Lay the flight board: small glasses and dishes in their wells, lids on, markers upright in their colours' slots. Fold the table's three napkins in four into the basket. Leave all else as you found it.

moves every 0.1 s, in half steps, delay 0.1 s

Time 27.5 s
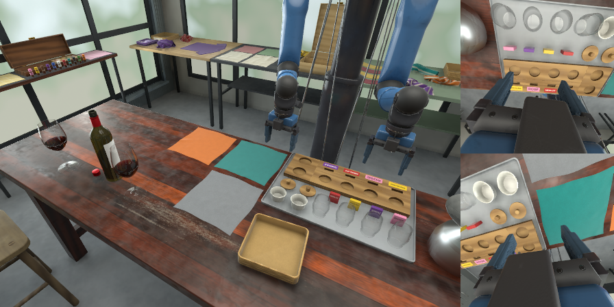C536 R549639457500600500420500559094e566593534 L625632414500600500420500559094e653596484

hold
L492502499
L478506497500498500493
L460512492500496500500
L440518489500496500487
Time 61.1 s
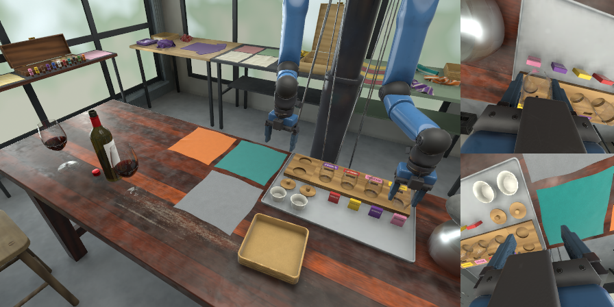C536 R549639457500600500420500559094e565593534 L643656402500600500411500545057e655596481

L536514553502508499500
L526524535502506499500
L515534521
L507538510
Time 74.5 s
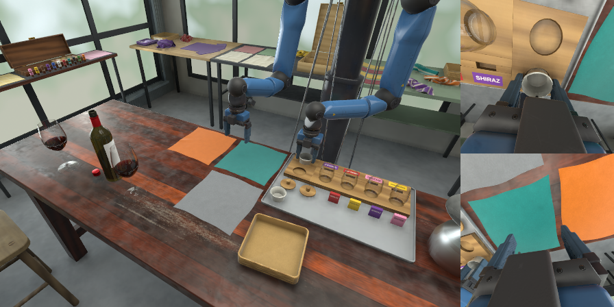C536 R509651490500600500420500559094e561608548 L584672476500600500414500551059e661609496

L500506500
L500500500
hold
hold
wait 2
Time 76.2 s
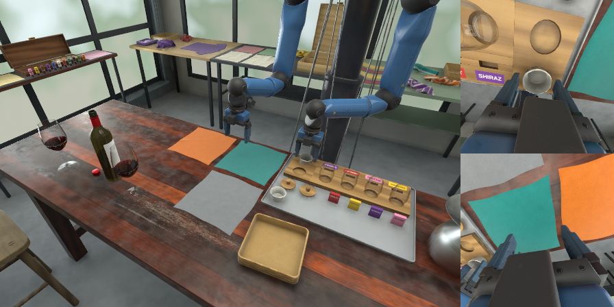C536 R509651490500600500420500559094e561608548 L584668476500600500414500551071e662609496

L472466461
L457484442
L449496434
L447500432
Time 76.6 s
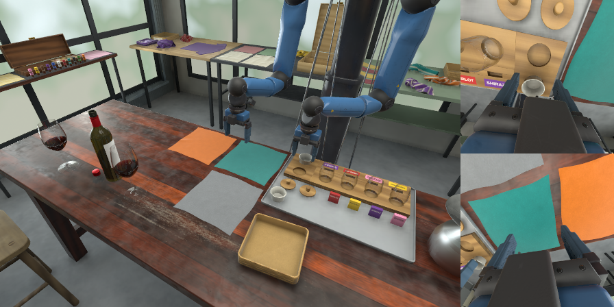C536 R509651490500600500420500559094e561608548 L577662467500600500414500551071e654609493

L449502431
L449502431
L450500432
L450500432
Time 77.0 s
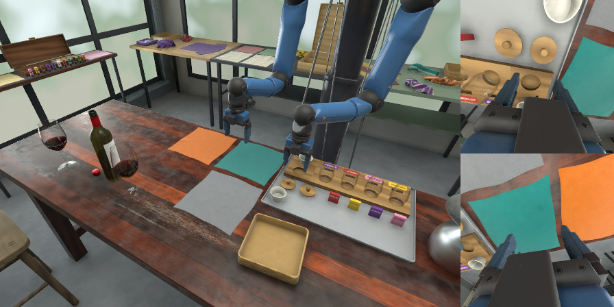C536 R509651489500600500420500559094e561608548 L565663451501600501414500551071e639607486

L449500434
L447500432
L450500432
L454502437
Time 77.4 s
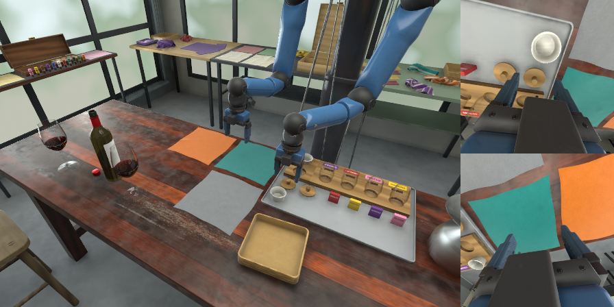C536 R509651489500600500420500559094e561608548 L554663436501600500414500551071e625602476

L463512450
L474522465
L486532481
L495538494
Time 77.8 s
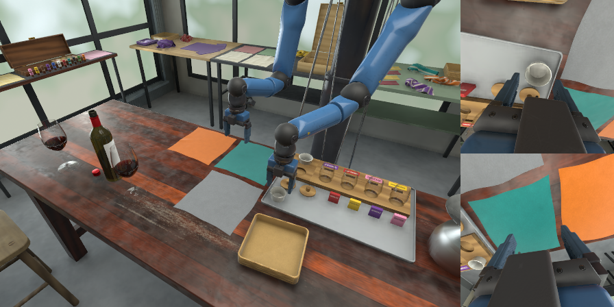C536 R509651489500600500420500559094e561608548 L547667426501600500414500551071e614594468

L500536500
L499526498
L500514500
hold
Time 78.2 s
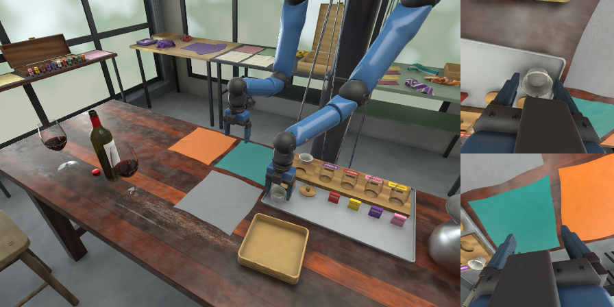C536 R509651490500600500420500559094e561608548 L546674425501600500414500551071e611591466

hold
L498500501500500500495
hold
L500498500
hold
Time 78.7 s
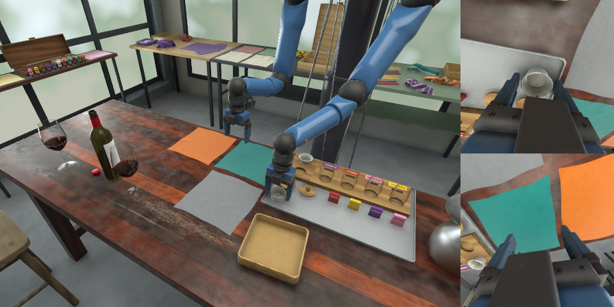C536 R509651490500600500420500559094e561608548 L546674425500600500414500551071e611591466

hold
L500500500500500500495
hold
L500500500500500500495
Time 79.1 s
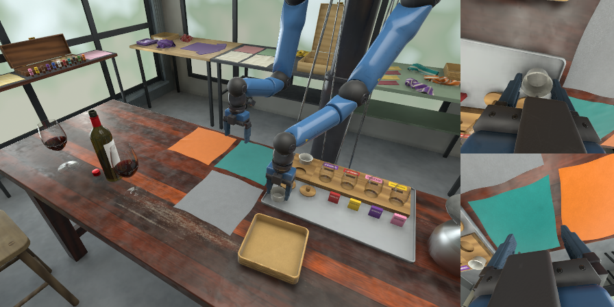C536 R509651489500600500420500559094e561608548 L546674425500600500414500551061e611591466

hold
hold
L500498500500500500495
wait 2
L501500502
hold
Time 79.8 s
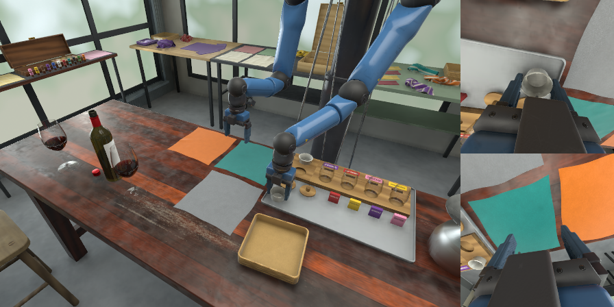C536 R509651489500600500420500559094e561608548 L546674425500600500414500551059e611591466

hold
hold
L500488500
L500472500
L503460500
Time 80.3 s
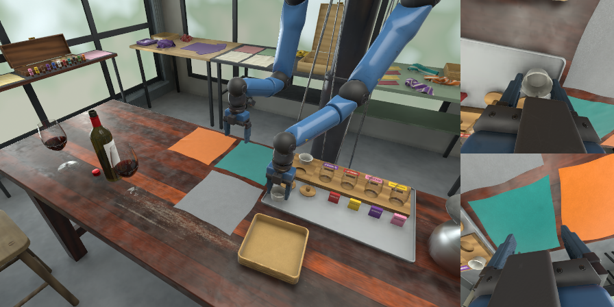C536 R509651489500600500420500559094e561608548 L546673425500600500414500551059e611591466

L506452505
L515452517
L525462531
L538478549
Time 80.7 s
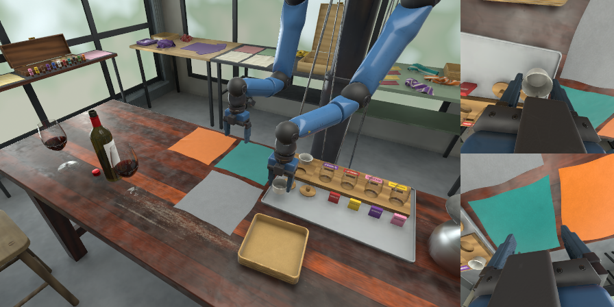C536 R509651489500600500420500559094e561608548 L548664427500600500414500551059e615595469

L549492560500500500500
L554500567
L554500567
L554500567
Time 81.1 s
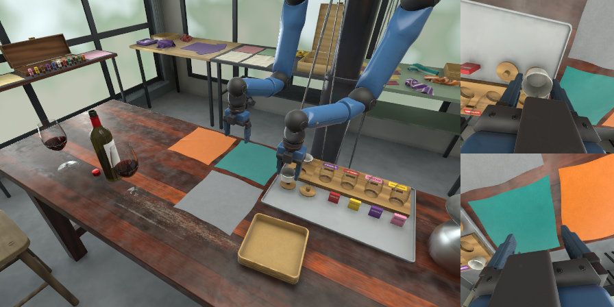C536 R509651489500600500420500559094e561608548 L558661439500600500414500551059e628603478

L553502565
L549506560
L544512552
L532522536
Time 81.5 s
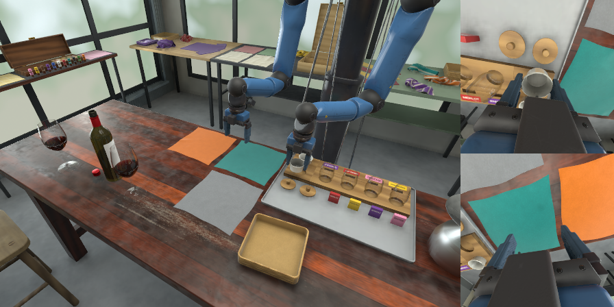C536 R509651490500600500420500559094e561608548 L569661453500600500414500551059e642608487

L518532521
L508532511
L504526505
L500514500
